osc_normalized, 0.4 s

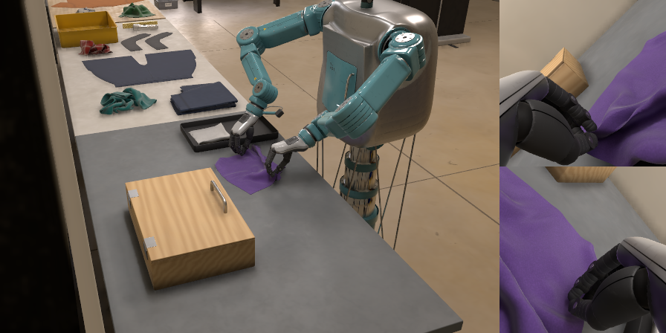R 445 -75 872, 1 0 -100, 97 24 1, 0, tips 15 44 122, 21 54 124, 4 54 124. L 411 126 888, 34 0 -94, -94 0 -34, 0, tips 15 -43 122, 21 -55 124, 4 -54 124. Base. Camera 1010 1498 1736, -31 -82 -48, -94 35 0

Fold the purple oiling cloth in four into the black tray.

[-0.003, -0.009, 0.102, 0.001, 0.000, -0.034, 0.67, -0.002, -0.049, 0.009, 0.001, 0.042, 0.008, 0.000, 0.034, 0.005, 0.000, 0.000, 0.000, 0.000, 0.000, 0.000, 1.00, 0.000, 0.000, 0.000, 0.000, 0.000, 0.000, 0.000, 0.000, 0.000, 0.000, 0.000, 0.000]
